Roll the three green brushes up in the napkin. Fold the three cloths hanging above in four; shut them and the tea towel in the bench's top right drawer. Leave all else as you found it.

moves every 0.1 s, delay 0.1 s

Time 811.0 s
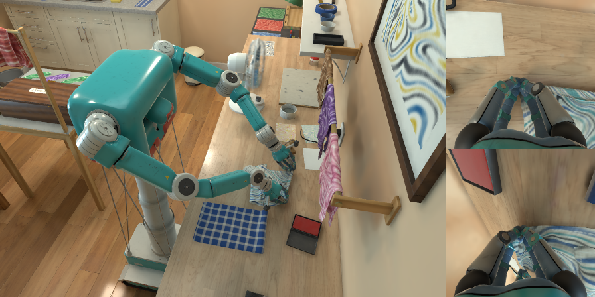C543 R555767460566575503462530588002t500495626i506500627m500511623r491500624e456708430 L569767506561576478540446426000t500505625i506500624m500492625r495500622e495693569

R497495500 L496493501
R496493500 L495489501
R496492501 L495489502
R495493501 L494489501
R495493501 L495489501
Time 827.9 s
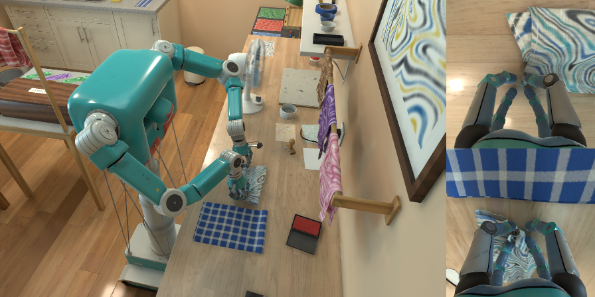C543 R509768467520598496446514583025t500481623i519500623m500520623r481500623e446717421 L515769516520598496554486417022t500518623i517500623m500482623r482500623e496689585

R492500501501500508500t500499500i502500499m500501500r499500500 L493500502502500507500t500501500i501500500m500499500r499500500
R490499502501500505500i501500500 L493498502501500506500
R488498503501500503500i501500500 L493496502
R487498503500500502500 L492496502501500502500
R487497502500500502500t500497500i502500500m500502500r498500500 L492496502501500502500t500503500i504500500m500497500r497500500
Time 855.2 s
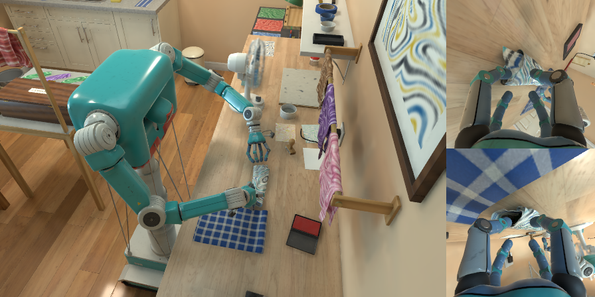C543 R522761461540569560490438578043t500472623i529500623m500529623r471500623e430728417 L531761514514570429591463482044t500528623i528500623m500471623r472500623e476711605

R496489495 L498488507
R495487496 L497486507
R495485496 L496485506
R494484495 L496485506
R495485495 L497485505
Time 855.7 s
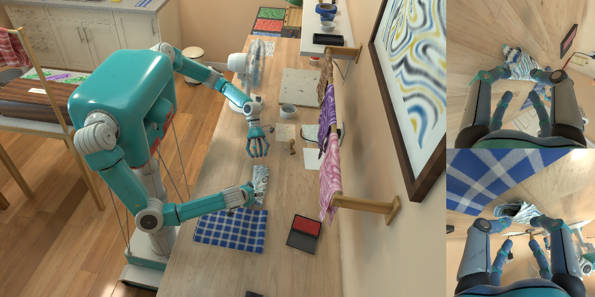C543 R520756459540569560490438578044t500472623i529500623m500529623r471500623e428728414 L531755517514570429591463482044t500528623i529500624m500471623r472500623e476709609

R497491497 L498490504
hold
R499498500
hold
R499498500499501500500t500496500i504500500m500504500r496500500 L499498500500500499500t500504500i504500500m500496500r496500500
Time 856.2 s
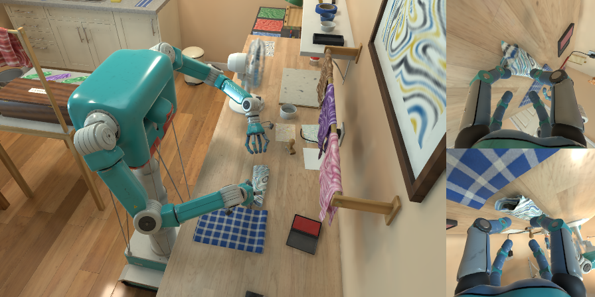C543 R519752457540569560490438578044t500472623i529500623m500529623r471500623e428728413 L530752519514570429591463482044t500528623i529500624m500471623r472500623e476707611

R500494501495502495500t500493500i507500500m500507500r493500500 L499494499503499493500t500507500i507500500m500493500r493500500
R500489502490503489500 L500489498505497486500
R499486502488504487500e489507503 L500486497506496483500
R499486502488504487500 L499487497506496483500
R500487502488504487500 L500488497506496483500
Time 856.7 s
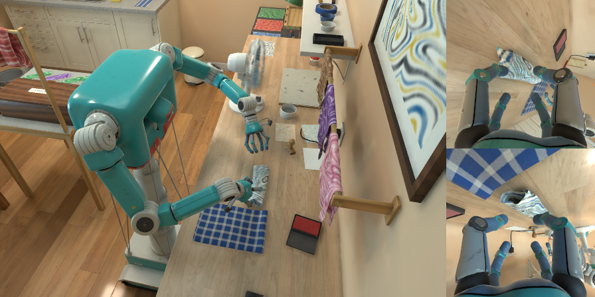C543 R520749458551570550486449585056t500465623i535500623m500535623r465500623e425729413 L531748518528570435585450482056t500535623i535500624m500465623r465500623e475707613

R501487502487504486500 L500488497506496483500
R501486502487504486500 L500487496506496483500
R500486502488504487500 L500487497507496483500
R500486502488504487500 L501487497507496482500
R500488502488504487500 L501487497506496482500
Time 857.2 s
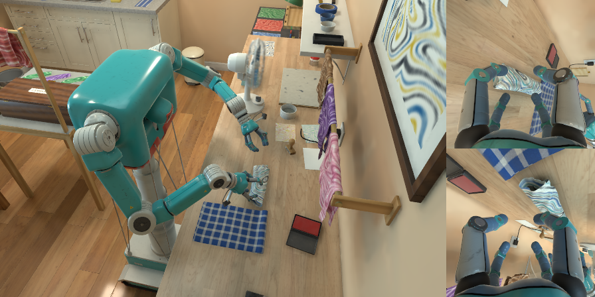C543 R521742458571564530483474595057t500465623i535500623m500536623r465500623e420732415 L532742517554564445567428481057t500535623i535500624m500465623r465500623e472711611

R501488502488504487500 L501488497506497483500
R501486502487504486500 L501488497506496483500e492514489
R502486502487504486500 L503487496506496483500e492514487
R504486501488504487500 L504487496506496483500
R507485500488505487500 L506486496506496483500
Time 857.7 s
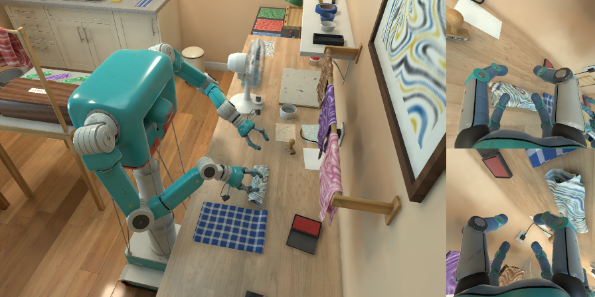C543 R522735459587549511487501599057t500465623i535500623m500536623r465500623e417735420 L533735515575549456542413476057t500535623i535500624m500465623r465500623e468718606

R509485500488504487500 L508486495506496484500
R511484500489504487500 L511485495506496484500
R512483500489504488500 L512485494506497484500
R513483500488504488500 L512485493506497483500
R514483499488504487500e506500513 L513485494506496483500
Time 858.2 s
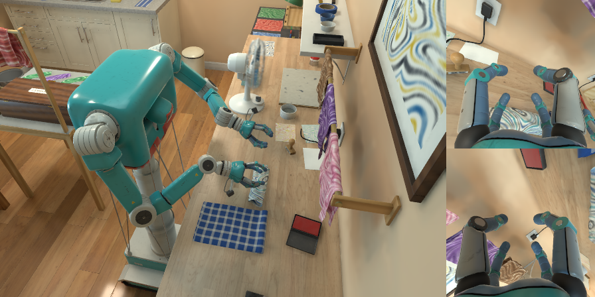C543 R528727458596528496497524597057t500465623i535500623m500536623r465500623e418735425 L539728513590528467517407467057t500535623i535500624m500464623r465500623e469721599

R514483499488504487500 L513485493506496484500
R514483499488504487500 L513484494506496484500
R514482499488504487500 L512484494506496484500
R514482499489503487500 L513485494506497484500
R513483500489503487500 L513485494506497483500
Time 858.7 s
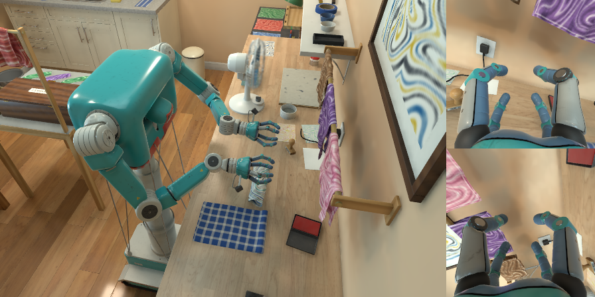C543 R536718457599502485512544589057t500465623i535500623m500536623r465500623e422734431 L546719509597503475492410457057t500535623i535500624m500464623r465500623e471722591

R513484499488504488500 L513484494505496483500
R514483499488504488500 L513485494505496484500
R514482499488504487500 L513484494506496484500
R514483499488504487500 L513485494506496484500
R514483499488504488500 L514485494506497484500
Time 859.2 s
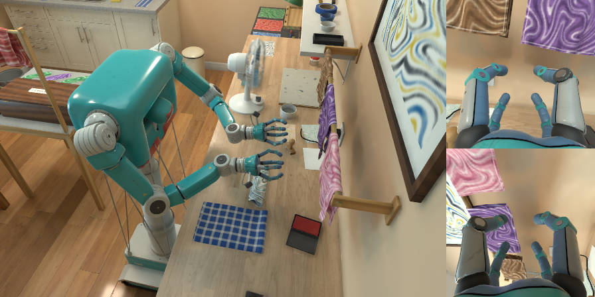C543 R544708457595476481530557577057t500465623i535500623m500536623r465500623e430731433 L554711506595476481469422446057t500535623i535500624m500464623r465500623e476719584

R514483499488503488500 L513484494506497484500
R513484499489503488500 L512485495505497485500
R508489499493502492500 L507490497503498491500
L502496498501499497500
hold
